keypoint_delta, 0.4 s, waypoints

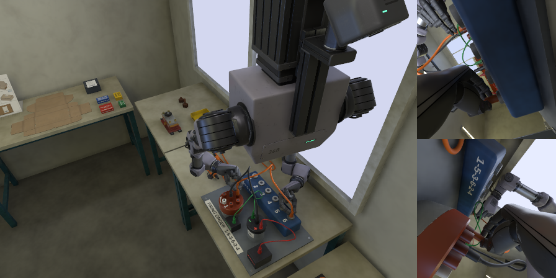R 74 1018 861, 23 8 -97, 97 0 23, 3, tips 14 37 124, 21 56 125, 5 53 126, -12 43 56, -28 40 51. L 300 1054 751, 7 15 -99, 98 15 9, 8, tips 10 -35 125, 21 -58 126, 5 -58 126, -12 -43 56, -28 -40 51. Base. Camera 1983, -4 64 77, 100 6 0

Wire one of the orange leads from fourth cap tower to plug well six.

R501500499483500496516500503t501490500i501510500m500514499r500496509l501498507 L501500501512503501486499499t506509500i501490500m500491499r500501508l500502507
